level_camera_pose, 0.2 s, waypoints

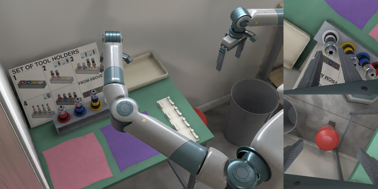R 430 1157 1177, 0 100 0, -77 0 -64, 128. L -136 1164 1050, -11 99 4, -33 0 -94, 37. Base. Camera 1366, 1 77 64, 100 -1 0
R607789544500600500423500436128 L466791513489599504467500406037 B500500500

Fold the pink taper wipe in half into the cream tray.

L466780512490599504467500406037
